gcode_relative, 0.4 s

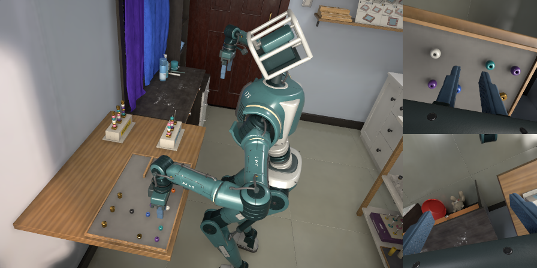R 302 -291 300, 0 0 -100, 0 100 0, 110. L 280 497 62, -1 -1 -100, -19 98 0, 28. Base. Camera -13 1121 883, 23 -79 -57, -94 -34 10

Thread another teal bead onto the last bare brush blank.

T2 G91 G1 X-10.7 Y27.3 Z-13.7
